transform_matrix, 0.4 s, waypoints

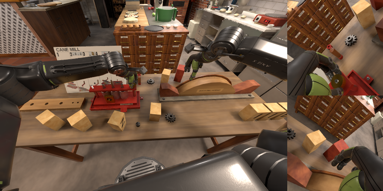R 456 -358 1005, 0 0 -100, 97 -26 0, 56, tips 15 11 124, 24 83 126, 6 82 125, -10 40 66, -21 39 59. L 518 -54 934, 0 0 -100, -89 46 0, 20, tips 14 -31 124, 25 -66 125, 6 -64 125, -10 -43 56, -22 -42 51. Base. Camera 98 -19 1318, 64 -15 -76, -23 -97 0
right matrix: 0.259 0.966 0.000 0.456 0.966 -0.259 0.003 -0.358 0.002 -0.001 -1.000 1.005; gripper: 0.056; thumb: 0.015 0.011 0.124; index: 0.024 0.083 0.126; middle: 0.006 0.082 0.125; ring: -0.010 0.040 0.066; little: -0.021 0.039 0.059
left matrix: -0.458 -0.889 -0.001 0.518 -0.889 0.458 0.004 -0.054 -0.003 0.002 -1.000 0.934; gripper: 0.020; thumb: 0.014 -0.031 0.124; index: 0.025 -0.066 0.125; middle: 0.006 -0.064 0.125; ring: -0.010 -0.043 0.056; little: -0.022 -0.042 0.051
base: 0.000 0.000 0.000

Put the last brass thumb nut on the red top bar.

right matrix: 0.249 0.968 -0.004 0.456 0.968 -0.249 0.008 -0.358 0.007 -0.006 -1.000 1.005; middle: 0.006 0.083 0.125; little: -0.022 0.039 0.059
left matrix: -0.883 -0.469 0.009 0.520 -0.470 0.883 -0.007 -0.055 -0.005 -0.011 -1.000 0.934; gripper: 0.005; thumb: 0.023 -0.072 0.102; index: 0.020 -0.043 0.116; middle: 0.006 -0.046 0.116; little: -0.021 -0.041 0.051
